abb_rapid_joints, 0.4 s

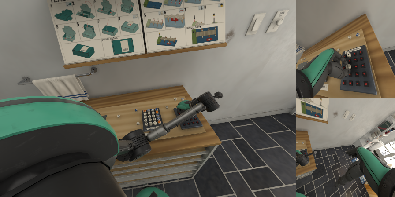R joints 129 29 -71 89 -96 106 -122, 482 -73 1281, 0 0 -100, 100 0 0, 96, tips 15 -12 123, 21 106 124, 4 106 125, -13 107 122, -28 104 102. L joints 35 8 -26 93 -22 -113 83, 535 198 801, 1 0 -100, -34 -94 -1, 6, tips 15 -33 125, 15 -62 126, 7 -44 66, -10 -42 59, -21 -41 53. Torso joints 225. Base. Head 43 34. Camera 129 60 1284, 51 56 -65, 67 -73 -10
T_ROB_R: MoveAbsJ [129.5,29.3,-70.6,88.9,-95.8,106.2,-122.0], vmax, fine, tool0;
T_ROB_R: g_MoveTo 96.0;
T_ROB_R: Set_thumb [14.9,-12.0,123.1];
T_ROB_R: Set_index [21.1,105.6,124.2];
T_ROB_R: Set_middle [3.9,106.3,125.3];
T_ROB_R: Set_ring [-12.5,106.7,121.6];
T_ROB_R: Set_little [-28.1,104.4,102.2];
T_ROB_L: MoveAbsJ [34.9,7.6,-26.3,92.9,-21.5,-113.3,82.6], vmax, fine, tool0;
T_ROB_L: g_MoveTo 5.5;
T_ROB_L: Set_thumb [15.1,-32.8,124.7];
T_ROB_L: Set_index [15.2,-62.2,125.8];
T_ROB_L: Set_middle [6.8,-44.4,66.1];
T_ROB_L: Set_ring [-10.1,-41.7,59.1];
T_ROB_L: Set_little [-21.5,-40.6,53.4];
Set_torso [225.1];
Set_base [0.0,0.0,0.0];
Set_head [43.0,34.4];

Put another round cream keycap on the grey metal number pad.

T_ROB_R: MoveAbsJ [129.5,29.2,-70.7,88.8,-95.8,106.2,-122.1], vmax, fine, tool0;
T_ROB_L: MoveAbsJ [34.4,7.5,-26.3,92.1,-21.6,-112.2,83.2], vmax, fine, tool0;
T_ROB_L: g_MoveTo 0.0;
T_ROB_L: Set_thumb [15.4,-38.2,123.4];
T_ROB_L: Set_index [16.2,-55.5,123.8];
T_ROB_L: Set_middle [6.7,-44.5,66.3];
T_ROB_L: Set_ring [-10.3,-41.8,59.3];
T_ROB_L: Set_little [-21.5,-40.6,54.4];
Set_base [0.0,0.1,0.0];
